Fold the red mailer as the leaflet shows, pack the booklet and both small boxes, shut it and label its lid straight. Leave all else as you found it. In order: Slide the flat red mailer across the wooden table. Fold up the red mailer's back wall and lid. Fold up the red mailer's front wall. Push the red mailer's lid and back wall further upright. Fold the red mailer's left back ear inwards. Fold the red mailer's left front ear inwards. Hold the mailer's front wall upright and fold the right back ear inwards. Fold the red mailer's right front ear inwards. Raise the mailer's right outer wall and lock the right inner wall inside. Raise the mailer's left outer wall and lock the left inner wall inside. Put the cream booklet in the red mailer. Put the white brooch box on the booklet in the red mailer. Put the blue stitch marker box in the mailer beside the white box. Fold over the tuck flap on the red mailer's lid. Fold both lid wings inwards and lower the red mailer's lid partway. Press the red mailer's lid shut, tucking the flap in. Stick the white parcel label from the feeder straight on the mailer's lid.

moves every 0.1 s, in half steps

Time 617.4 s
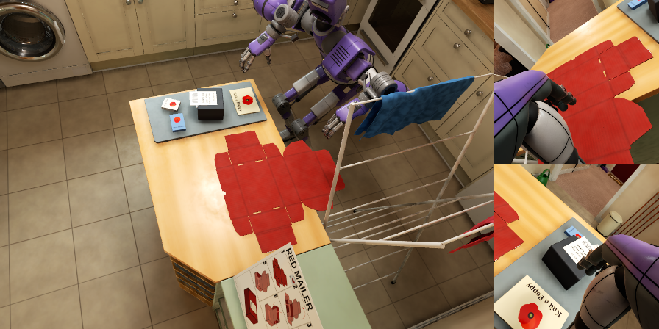C559 R539741513500600500412500452096t515488623i521606624m504606625r487607622e531707594 L616744444500600500588500548096t515512623i521394624m504394625r487393622e690746470

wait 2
B501499501
B501497503
B502495504
B502493505
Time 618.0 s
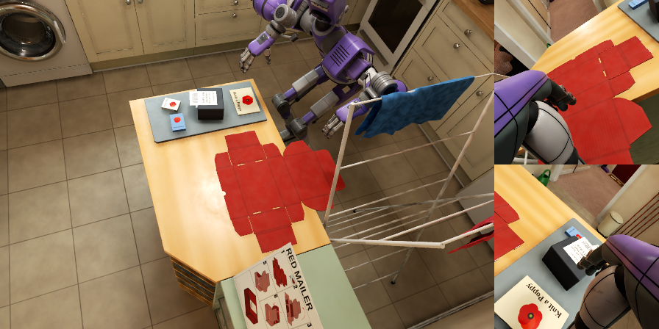C559 R539741513500600500412500452096t515488623i521606624m504606625r487607622e530707594 L616744444500600500588500548096t515512623i521394624m504394625r487393622e689746471

B503492506
B503491507
B504490508
B505488509
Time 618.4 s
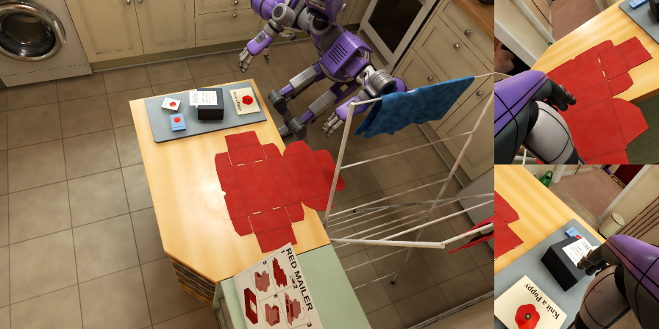C559 R537741514500600500413500450096t515488623i521606624m504606625r487607622e527707594 L616744446500600500587500550096t515512623i521394624m504394625r487393622e689746475

B506486511
B506484512
B506483513
B507482513
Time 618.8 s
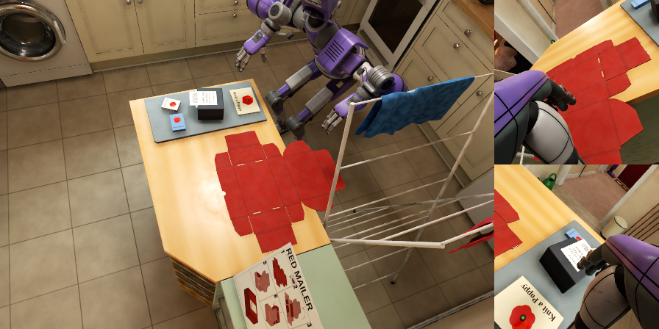C559 R534741515500600500415500447096t515488623i521606624m504606625r487607622e521707594 L616744450500600500585500553096t515512623i521394624m504394625r487393622e687746481

B507481514
B508480516
B509478518
B509477518
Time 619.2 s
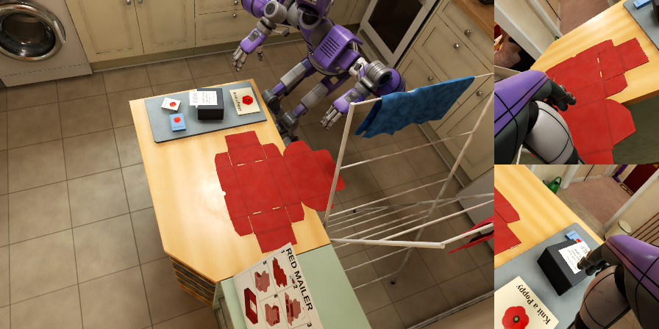C559 R531741516500600500418500443096t515488623i521606624m504606625r487607622e514707595 L615744455500600500582500557096t515512623i521394624m504394625r487393622e685746489

B509476518
B510475520
B511473521
B511472522
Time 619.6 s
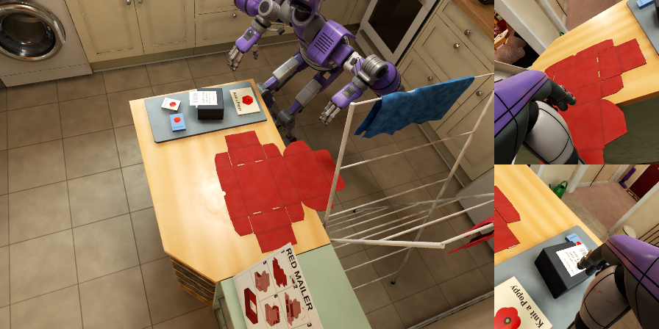C559 R526741517500600500421500438096t515488623i521606624m504606625r487607622e504707595 L614744461500600500579500562096t515512623i521394624m504394625r487393622e681746500

B511471522
B512470523
B513469525
B513468525
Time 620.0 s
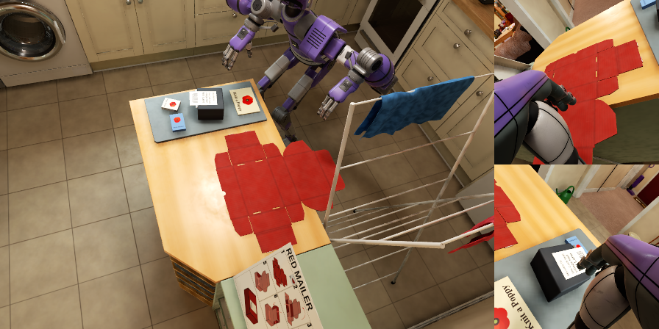C559 R520741518500600500426500433096t515488623i521606624m504606625r487607622e493707594 L612744468500600500574500567096t515512623i521394624m504394625r487393622e677746511

B513467526
B513466526
B514465527
B515464528
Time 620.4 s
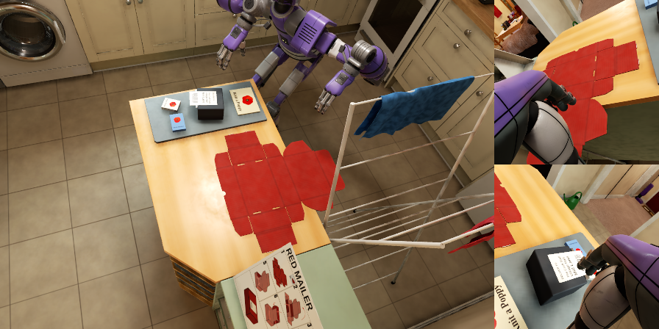C559 R515741518500600500431500428096t515488623i521606624m504606625r487607622e481707592 L610744475500600500569500572096t515512623i521394624m504394625r487393622e670746525

B515464528
B515463529
B515462529
B515462529
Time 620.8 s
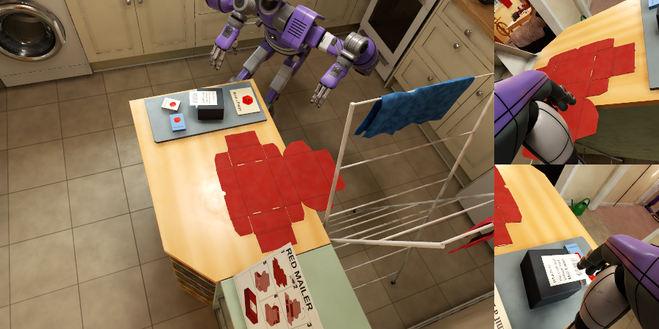C559 R507741518500600500438500421096t515488623i521606624m504606625r487607622e467707588 L605744485500600500562500579096t515512623i521394624m504394625r487393622e662746538

B516461531
B516461531
B516461531
B516459532
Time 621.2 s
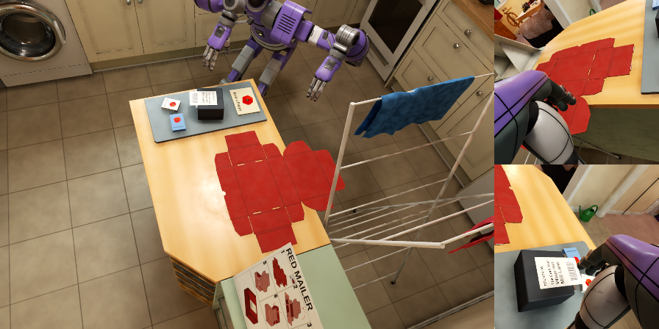C559 R500741517500600500446500416096t515488623i521606624m504606625r487607622e454707584 L601744493500600500554500584096t515512623i521394624m504394625r487393622e652746551

B516459532
B516460531
B517460531
B517459532
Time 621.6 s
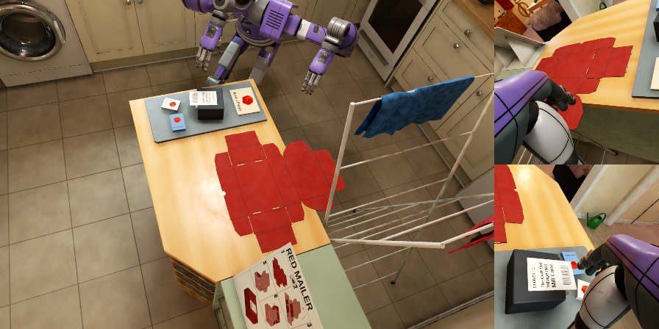C559 R492741516500600500454500411096t515488623i521606624m504606625r487607622e440707577 L595744501500600500546500589096t515512623i521394624m504394625r487393622e640746564

B517459532
B517459532
B516459532
B516459532
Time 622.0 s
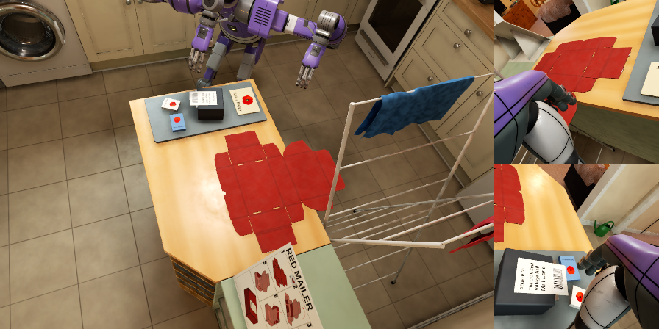C559 R484741513500600500463500407096t515488623i521606624m504606625r487607622e427707570 L588744509500600500537500593096t515512623i521394624m504394625r487393622e627746576

B516460531
B517460531
B517460532
B516460531
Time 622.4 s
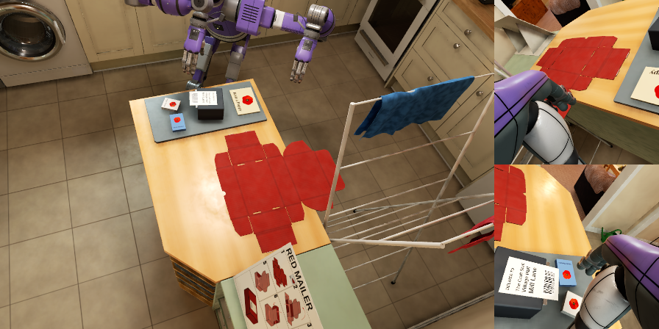C559 R477741510500600500472500404096t515488623i521606624m504606625r487607622e414707561 L581744516500600500528500596096t515512623i521394624m504394625r487393622e614746587

B515461530
B515461530
B516462530
B516461530
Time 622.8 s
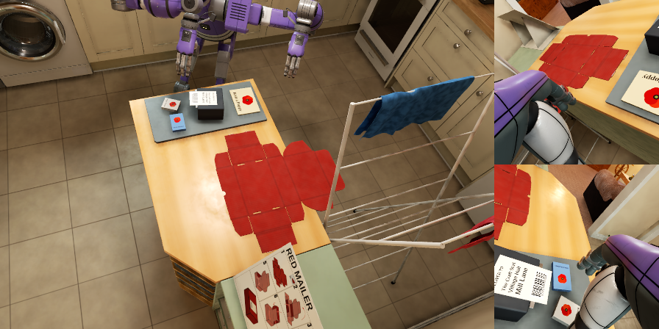C559 R471741507500600500481500402096t515488623i521606624m504606625r487607622e403707552 L573744522500600500519500598096t515512623i521394624m504394625r487393622e599746596

B515463529
B514464528
B514464528
B514465527
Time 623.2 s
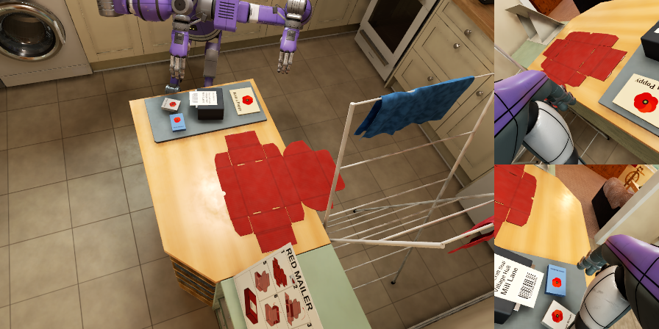C559 R465741503500600500490500401096t515488623i521606624m504606625r487607622e394707542 L566744528500600500510500599096t515512623i521394624m504394625r487393622e585746603

B514466527
B514466527
B513467526
B513468525
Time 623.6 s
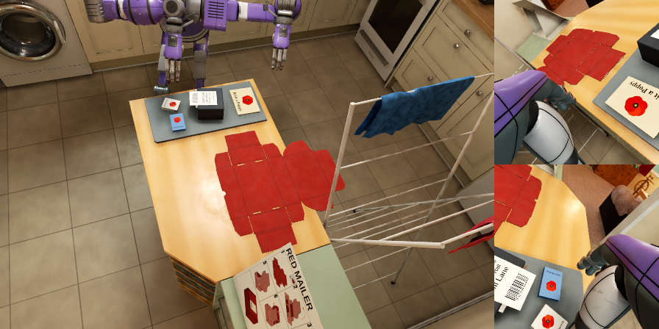C559 R460741500500600500497500400096t515488623i521606624m504606625r487607622e386707532 L559744531500600500503500600096t515512623i521394624m504394625r487393622e572746608

B512470523
B512470523
B511471522
B511472522
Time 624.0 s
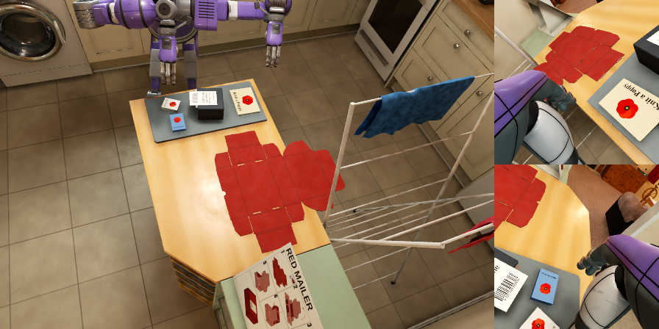C559 R455741495500600500505500400096t515488623i521606624m504606625r487607622e379707523 L551744534500600500495500600096t515512623i521394624m504394625r487393622e559746612

B511474521
B510475520
B509476518
B509477518
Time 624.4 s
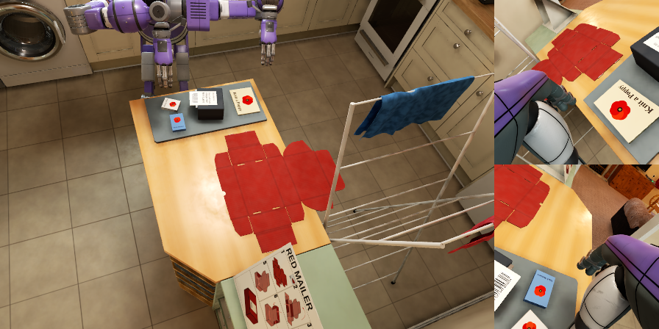C559 R452741492500600500511500401096t515488623i521606624m504606625r487607622e374707515 L546744537500600500489500599096t515512623i521394624m504394625r487393622e549746614

B508478517
B508480515
B508481514
B507483513
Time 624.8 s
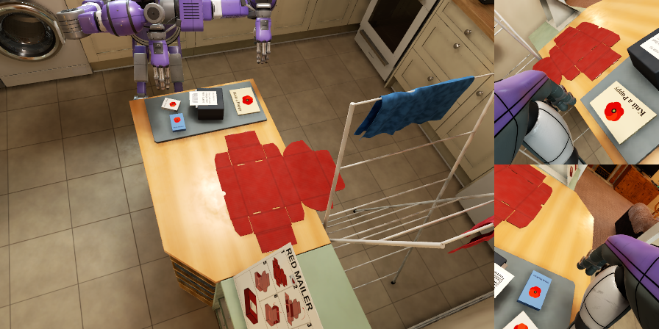C559 R449741489500600500516500401096t515488623i521606624m504606625r487607622e371707508 L540744538500600500484500599096t515512623i521394624m504394625r487393622e540746616

B506484513
B505485512
B505487510
B505488509
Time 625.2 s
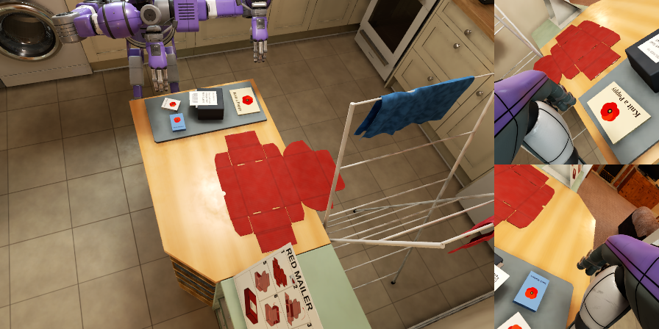C559 R447741487500600500519500402096t515488623i521606624m504606625r487607622e368707503 L537744539500600500481500598096t515512623i521394624m504394625r487393622e534746617

B504490508
B503491507
B502493506
B502494504
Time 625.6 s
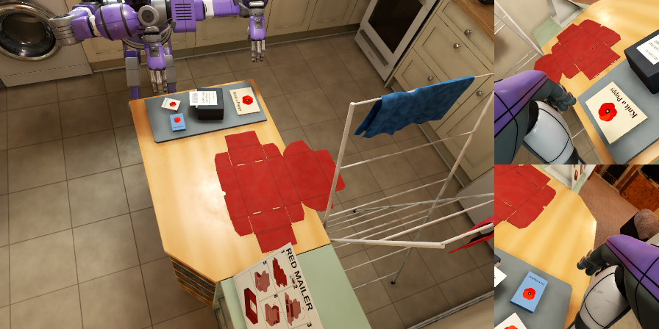C559 R446741485500600500521500402096t515488623i521606624m504606625r487607622e367707500 L535744540500600500479500598096t515512623i521394624m504394625r487393622e530746617

B502496503
B501498502
hold
B500499501
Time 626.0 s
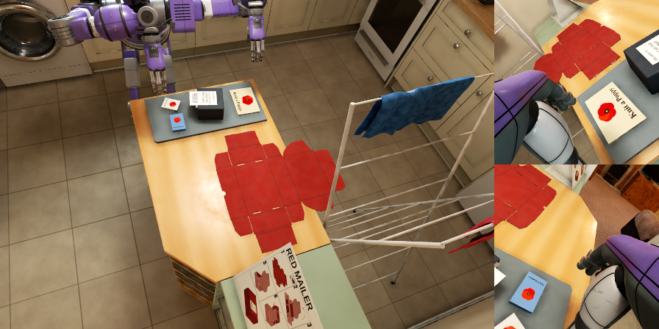C559 R446741485500600500522500402096t515488623i521606624m504606625r487607622e367707499 L534744540500600500478500598096t515512623i521394624m504394625r487393622e529746618

B501498502
B501496503
B502494505
B502493506
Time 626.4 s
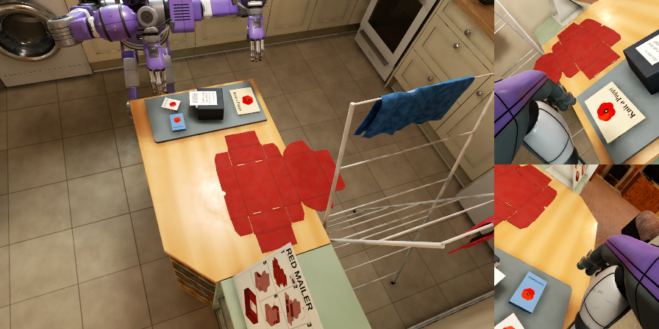C559 R446741484500600500523500403096t515488623i521606624m504606625r487607622e366707498 L534744540500600500477500597096t515512623i521394624m504394625r487393622e527746618

B502492508
B503490509
B503489510
B504487512
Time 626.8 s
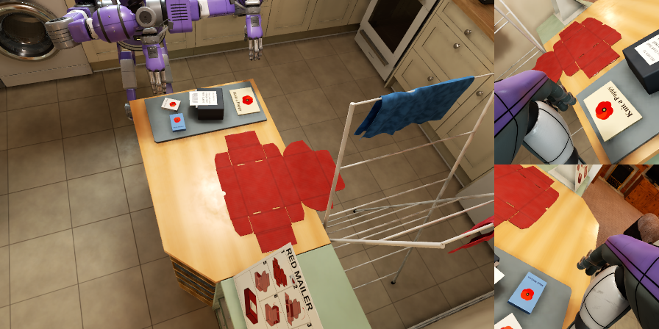C559 R445741483500600500525500403096t515488623i521606624m504606625r487607622e365707495 L531744542500600500475500597096t515512623i521394624m504394625r487393622e523746619

B504486513
B504485515
B505483516
B506481517
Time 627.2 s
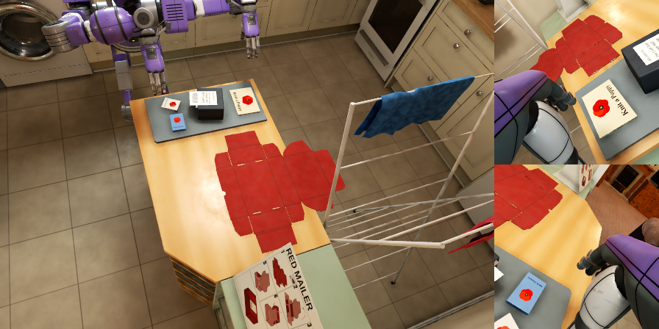C559 R445741482500600500529500404096t515488623i521606624m504606625r487607622e364707490 L528744544500600500471500596096t515512623i521394624m504394625r487393622e517746621

B506480519
B506479520
B506478521
B507476522
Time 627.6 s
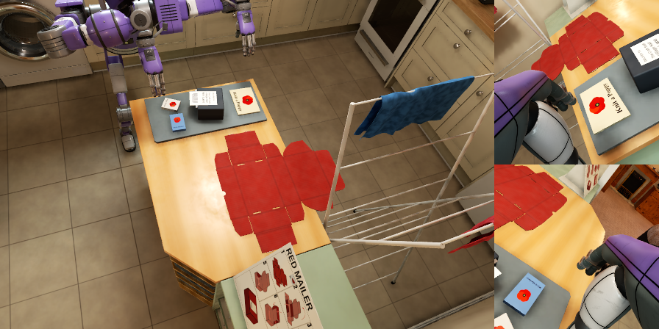C559 R444741480500600500535500406096t515488623i521606624m504606625r487607622e363707483 L523744547500600500465500594096t515512623i521394624m504394625r487393622e507746623

B508475523
B508474524
B508474525
B508472527
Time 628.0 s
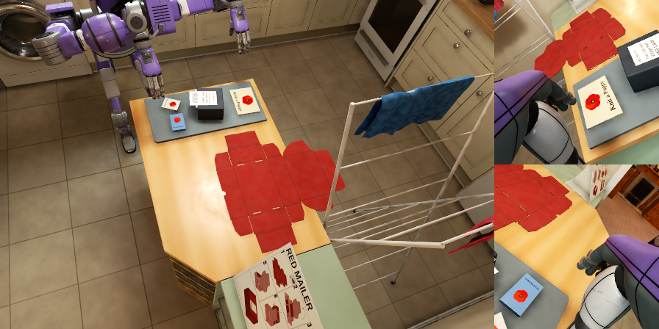C559 R442741477500600500542500409096t515488623i521606624m504606625r487607622e362707474 L517744550500600500458500591096t515512623i521394624m504394625r487393622e495746625

B509470528
B509469529
B510468530
B510467531
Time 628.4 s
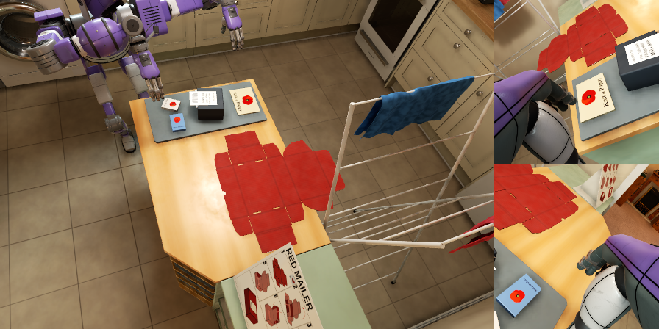C559 R441741474500600500550500413096t515488623i521606624m504606625r487607622e361707464 L509744553500600500450500587096t515512623i521394624m504394625r487393622e481746626

B510466532
B510466532
B511465533
B512464534
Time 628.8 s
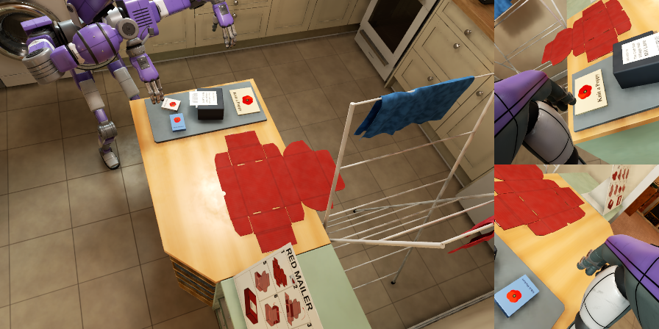C559 R440741471500600500558500418096t515488623i521606624m504606625r487607622e361707453 L500744556500600500442500582096t515512623i521394624m504394625r487393622e465746625

B512463535
B511463535
B511462536
B512462536
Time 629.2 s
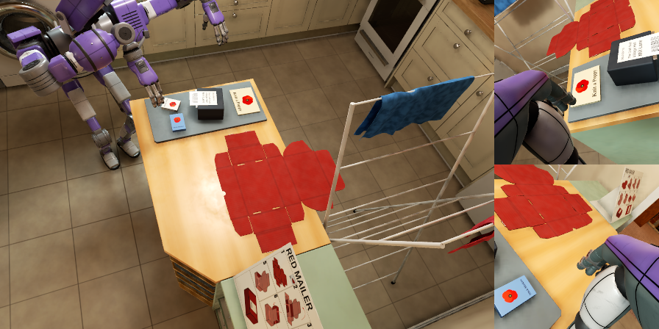C559 R440741467500600500566500425096t515488623i521606624m504606625r487607622e363707441 L490744558500600500434500575096t515512623i521394624m504394625r487393622e448746623

B513461536
B513461537
B512460538
B512460538
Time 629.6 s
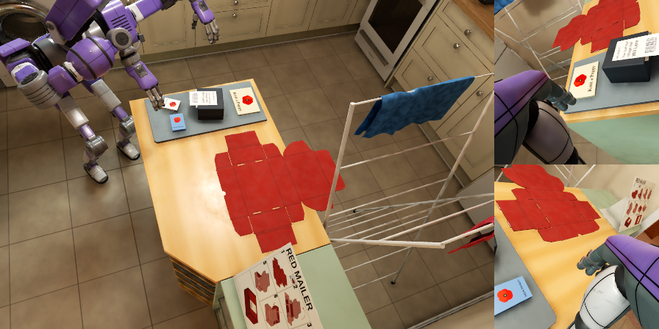C559 R440741462500600500574500433096t515488623i521606624m504606625r487607622e366707428 L480744558500600500426500567096t515512623i521394624m504394625r487393622e431746618

B513459539
B513460538
B513459538
B513459538
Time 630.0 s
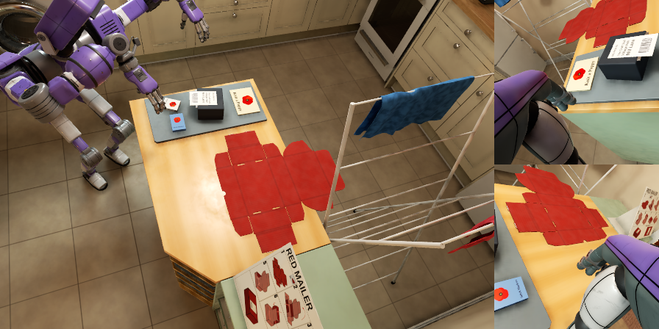C559 R440741458500600500581500442096t515488623i521606624m504606625r487607622e371707415 L469744558500600500419500558096t515512623i521394624m504394625r487393622e413746612

B512459539
B512459539
B513459538
B513459538
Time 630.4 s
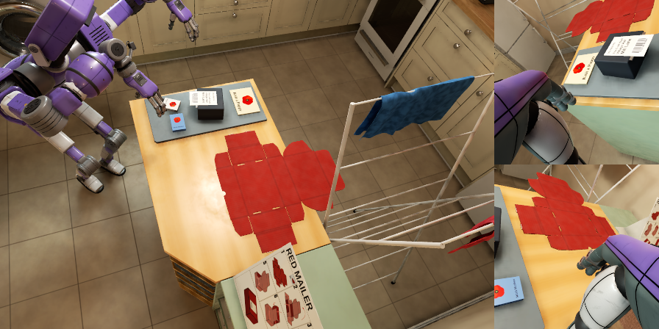C559 R440741453500600500588500452096t515488623i521606624m504606625r487607622e377707403 L457744556500600500412500548096t515512623i521394624m504394625r487393622e396746603

B513459539
B513459539
B513460538
B512460537
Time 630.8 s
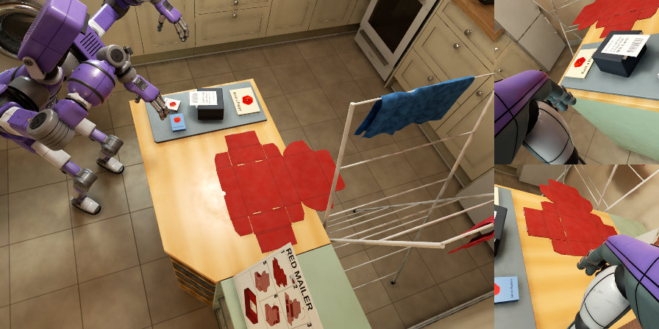C559 R442741449500600500593500462096t515488623i521606624m504606625r487607622e385707392 L447744553500600500407500538096t515512623i521394624m504394625r487393622e380746593

B512461537
B512461537
B512461537
B512461537
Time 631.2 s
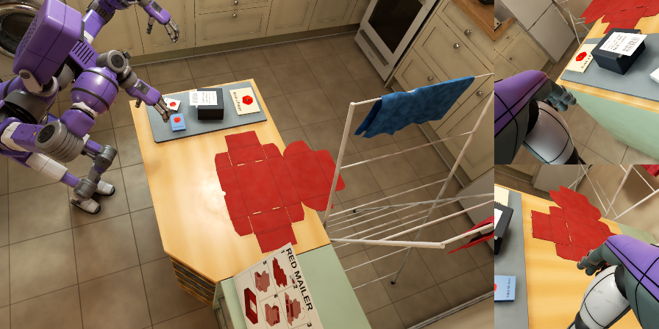C559 R444741445500600500596500473096t515488623i521606624m504606625r487607622e394707382 L437744549500600500404500527096t515512623i521394624m504394625r487393622e366746581

B512463535
B512464534
B511465533
B511464533
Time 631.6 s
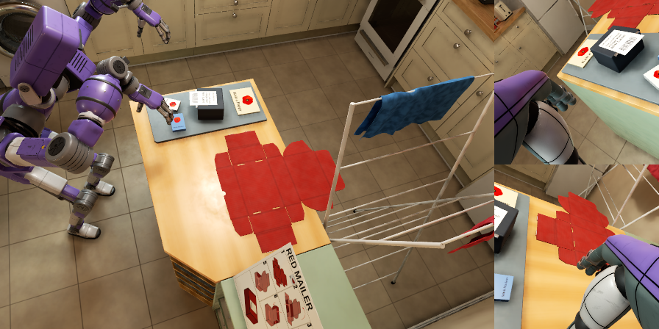C559 R446741442500600500599500483096t515488623i521606624m504606625r487607622e403707373 L428744544500600500401500517096t515512623i521394624m504394625r487393622e354746568

B510465533
B510467532
B510468530
B509469529
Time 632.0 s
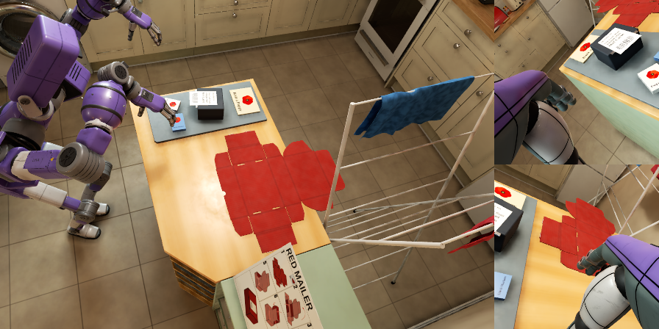C559 R448741439500600500600500493096t515488623i521606624m504606625r487607622e412707366 L421744539500600500400500507096t515512623i521394624m504394625r487393622e345746556

B509469529
B509470528
B509472526
B509472526
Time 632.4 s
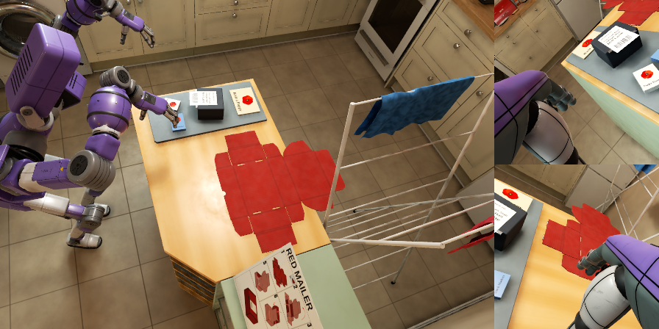C559 R450741436500600500600500501096t515488623i521606624m504606625r487607622e420707361 L414744534500600500400500499096t515512623i521394624m504394625r487393622e337746544

B508474525
B507475524
B507476522
B507477521
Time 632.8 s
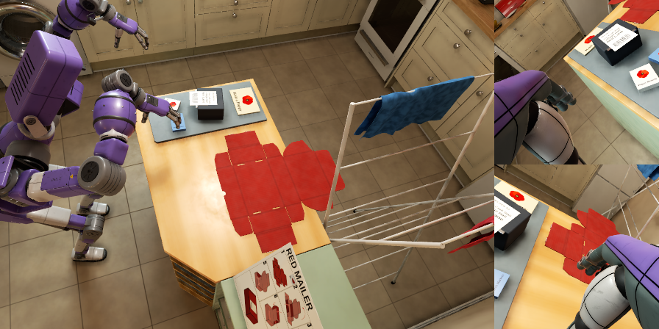C559 R452741434500600500600500508096t515488623i521606624m504606625r487607622e428707357 L409744529500600500400500492096t515512623i521394624m504394625r487393622e332746534

B506479520
B505481519
B505481518
B505483515
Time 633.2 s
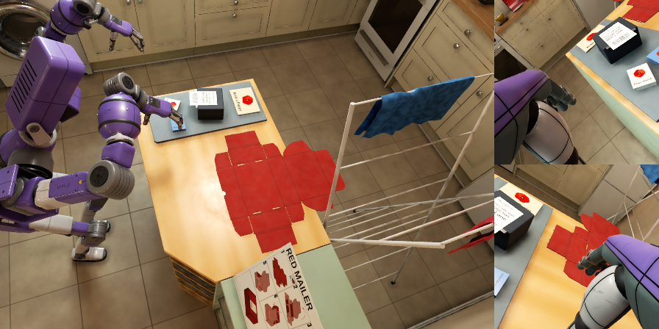C559 R454741433500600500599500514096t515488623i521606624m504606625r487607622e434707355 L405744525500600500401500486096t515512623i521394624m504394625r487393622e328746525

B505485514
B504486513
B504487512
B503488511
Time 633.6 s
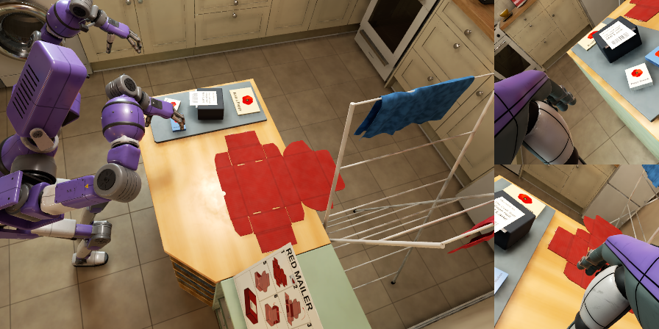C559 R455741432500600500598500518096t515488623i521606624m504606625r487607622e438707353 L403744522500600500402500482096t515512623i521394624m504394625r487393622e326746519

B503490509
B502492508
B502494507
B502495505
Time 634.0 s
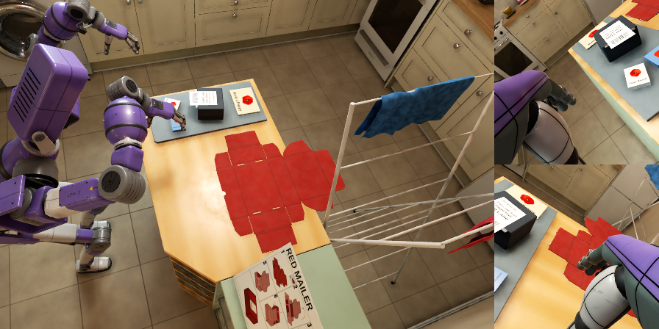C559 R456741431500600500598500521096t515488623i521606624m504606625r487607622e441707352 L402744520500600500402500479096t515512623i521394624m504394625r487393622e324746515

B501496503
hold
hold
hold
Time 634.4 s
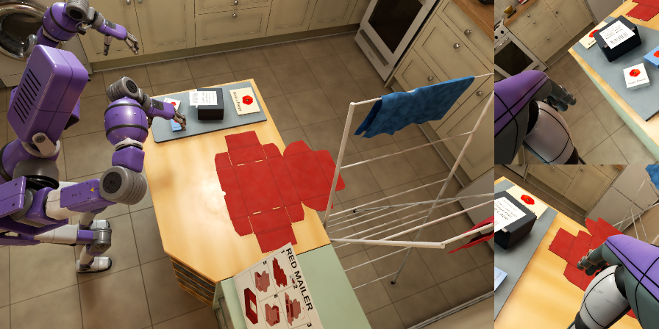C559 R456741431500600500598500521096t515488623i521606624m504606625r487607622e442707351 L401744519500600500402500479096t515512623i521394624m504394625r487393622e324746514

hold
hold
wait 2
B501498501
B503494502
